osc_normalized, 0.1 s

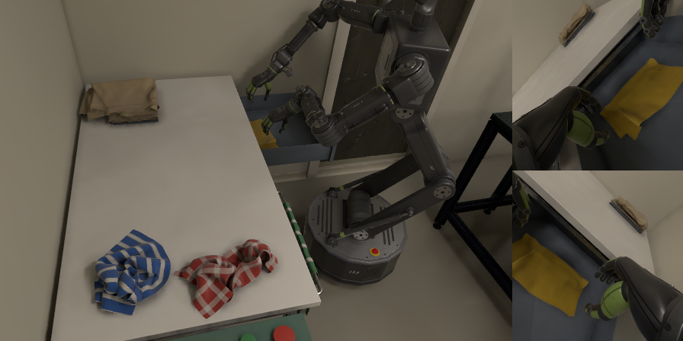R 578 -196 768, 5 4 -100, 86 51 7, 56, tips 15 12 124, 21 82 125, 4 82 125, -13 83 122, -27 85 109. L 478 10 748, 6 2 -100, -98 -16 -6, 45, tips 15 -17 124, 21 -77 125, 4 -78 125, -13 -77 122, -28 -79 110. Base. Camera 406 1423 1759, 7 -74 -66, -99 -15 6

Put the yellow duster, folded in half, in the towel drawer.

[0.000, 0.000, 0.000, 0.000, 0.000, 0.000, -0.17, 0.000, 0.000, 0.000, 0.000, 0.000, 0.000, 0.000, 0.000, 0.000, 0.000, 0.000, 0.000, 0.000, 0.000, 0.000, -0.004, -0.030, -0.055, 0.000, 0.000, 0.000, 0.35, 0.001, -0.037, 0.000, 0.000, 0.039, 0.000, 0.000, 0.038, 0.000, 0.000, 0.009, 0.000, 0.000, 0.046, 0.000, 0.000, 0.000, 0.000]
